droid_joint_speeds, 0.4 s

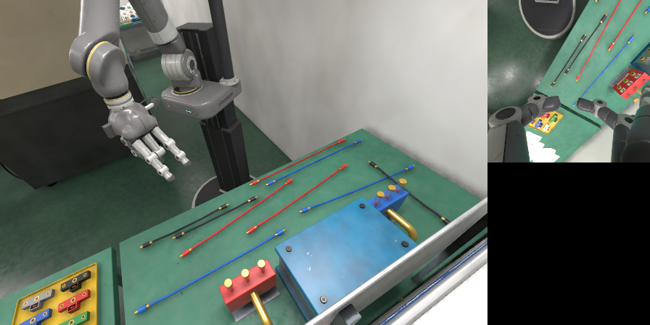R joints -12 14 21 109 -26 65 -70, 485 250 399, 5 0 -100, 0 100 0, 26, tips 0 -26 158, 30 125 157, 0 23 160, -30 122 159. Torso joints 919. Base. Camera 708 780 811, -56 -45 -70, -53 84 -12

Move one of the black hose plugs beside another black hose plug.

[0.00, 0.00, 0.00, 0.00, 0.00, 0.00, 0.01, 0.83, 0.000, 0.000, 0.000, 0.000, 0.000, 0.000, 0.000, 0.000, 0.000, 0.000, 0.000, 0.000, 0.000, -0.001, 0.000, 0.466]
